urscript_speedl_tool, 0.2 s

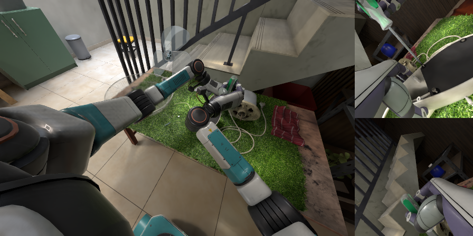R 216 272 400, 29 -3 96, 95 -15 -29, 9, tips 16 33 121, 22 60 122, 5 55 120, -12 56 119, -27 56 107. L 211 450 486, 24 97 8, -89 18 42, 70, tips 15 -7 122, 21 -96 121, 4 -89 123, -12 -87 119, -28 -88 105. Camera 544, 0 77 64, 100 0 0

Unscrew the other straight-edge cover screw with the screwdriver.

speedl(in_tool([-0.003, 0.004, 0.000, -0.29, -0.03, 0.04]), a=5) # right
rq_move(255) # right
set_thumb([0.000, 0.000, 0.000]) # right
set_index([0.000, 0.000, 0.000]) # right
set_middle([0.000, 0.000, 0.000]) # right
set_ring([0.000, 0.000, 0.000]) # right
set_little([0.000, 0.000, 0.000]) # right
speedl(in_tool([0.000, 0.000, 0.000, 0.00, 0.00, 0.00]), a=5) # left
rq_move(102) # left
set_thumb([0.000, 0.000, 0.000]) # left
set_index([0.000, 0.000, 0.000]) # left
set_middle([0.000, 0.000, 0.000]) # left
set_ring([0.000, 0.000, 0.000]) # left
set_little([0.000, 0.000, 0.000]) # left
